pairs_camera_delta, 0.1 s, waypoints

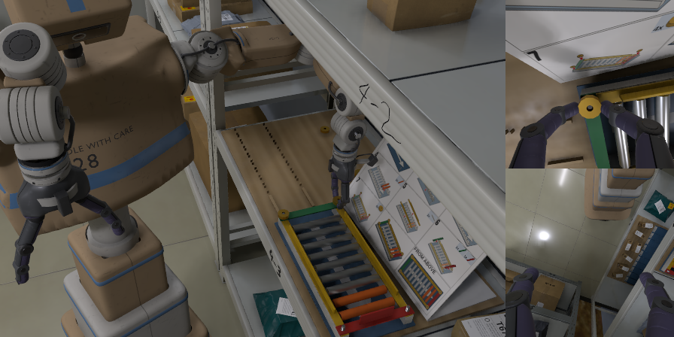R -263 118 786, -1 77 64, 79 -39 48, 126, tips 0 -74 146, 0 74 147. L 227 81 1437, -1 77 64, 16 63 -76, 24, tips 0 21 146, 0 -20 146. Base. Camera 1046, 0 -77 -64

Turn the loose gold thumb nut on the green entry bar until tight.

R: position x=+0 y=+0 z=+0 rotation rx=+0.0 ry=+0.0 rz=-0.1 | L: position x=+0 y=-1 z=-1 rotation rx=+0.0 ry=+13.7 rz=+11.1 grip=-16 thumb thumb_x=+0 thumb_y=-5 thumb_z=-1 index index_x=+0 index_y=+5 index_z=-2 | base forward=+0 left=+0 turn_left=+0.0
